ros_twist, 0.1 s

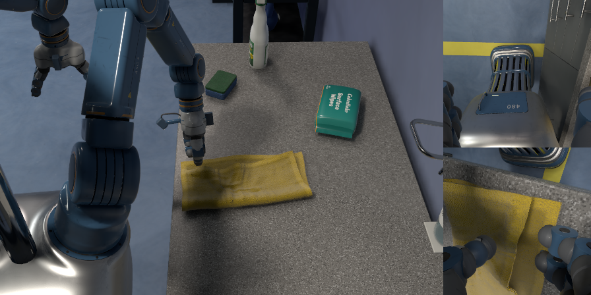R 312 -352 61, -41 -4 -91, 91 5 -41, 39, tips 0 -32 116, 15 29 118, -15 30 117. L 374 -64 260, 0 0 -100, 0 -100 0, 115, tips 0 72 116, 15 -71 117, -15 -71 117. Camera -643 -330 1036, 70 -6 -71, -10 -100 -1

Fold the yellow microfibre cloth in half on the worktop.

right_twist: {linear: {x: -0.012, y: -0.159, z: 0.100}, angular: {x: -0.29, y: -0.23, z: -0.88}}
right_gripper: {position: 0.042}
right_thumb: {thumb_x: 0.000, thumb_y: 0.000, thumb_z: 0.000}
right_index: {index_x: 0.000, index_y: 0.000, index_z: 0.000}
right_middle: {middle_x: 0.000, middle_y: 0.000, middle_z: 0.000}
left_twist: {linear: {x: 0.000, y: 0.000, z: 0.000}, angular: {x: 0.00, y: 0.00, z: 0.00}}
left_gripper: {position: 0.115}
left_thumb: {thumb_x: 0.000, thumb_y: 0.000, thumb_z: 0.000}
left_index: {index_x: 0.000, index_y: 0.000, index_z: 0.000}
left_middle: {middle_x: 0.000, middle_y: 0.000, middle_z: 0.000}
